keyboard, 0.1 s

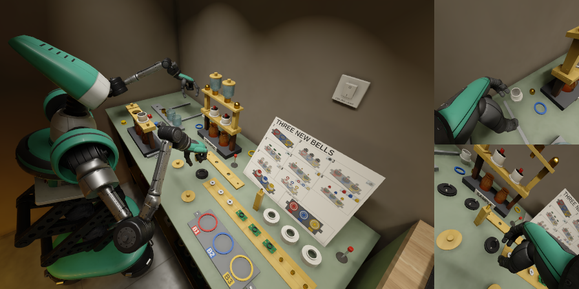R -68 572 598, 1 100 -1, 76 0 65, 28, tips 15 25 124, 24 69 125, 6 68 126, -10 40 66, -21 39 60. L -139 517 1126, 18 92 -36, -90 0 -43, 60, tips 15 -9 124, 24 -84 125, 6 -84 126, -10 -40 66, -21 -39 60. Base. Camera 1443, 3 62 78, 100 -4 0

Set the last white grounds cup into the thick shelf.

R> x1 L> d14 f7 s2 q4 x1
